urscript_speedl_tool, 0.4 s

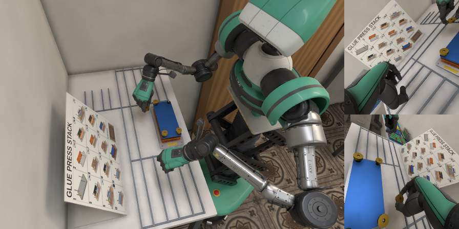R -65 856 712, 0 100 0, -39 0 -92, 10, tips 16 30 124, 16 65 125, 7 45 62, -10 42 56, -22 42 51. L 48 828 411, 1 100 1, 100 -1 -7, 9, tips 18 -30 107, 18 -64 108, 7 -43 74, -10 -40 66, -21 -39 60. Base. Camera 948, 5 78 62, 100 -6 0

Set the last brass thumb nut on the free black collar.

speedl(in_tool([0.122, -0.175, -0.036, 0.00, 0.00, 0.00]), a=5) # right
rq_move(255) # right
set_thumb([0.000, 0.000, 0.000]) # right
set_index([0.000, 0.000, 0.000]) # right
set_middle([0.000, 0.000, 0.000]) # right
set_ring([0.000, 0.000, 0.000]) # right
set_little([0.000, 0.000, 0.000]) # right
speedl(in_tool([0.000, 0.000, 0.000, 0.00, 0.00, 0.00]), a=5) # left
rq_move(232) # left
set_thumb([0.000, 0.000, 0.000]) # left
set_index([0.000, 0.000, 0.000]) # left
set_middle([0.000, 0.000, 0.000]) # left
set_ring([0.000, 0.000, 0.000]) # left
set_little([0.000, 0.000, 0.000]) # left
set_base([0.000, 0.000, 0.000])
